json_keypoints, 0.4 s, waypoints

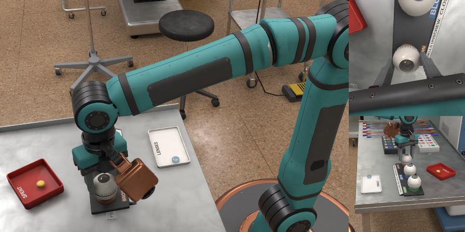R 564 -169 921, 0 0 -100, -100 1 0, 56. Camera 807 457 1655, -45 -64 -63, -82 57 1
{"arm": {"points": [563.7, -168.5, 1041.5, 602.5, -168.9, 921.7, 526.2, -168.5, 921.3]}}

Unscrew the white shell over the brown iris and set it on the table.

{"arm": {"points": [564.1, -169.0, 1044.4, 585.0, -142.6, 924.6, 543.9, -194.7, 924.3]}}
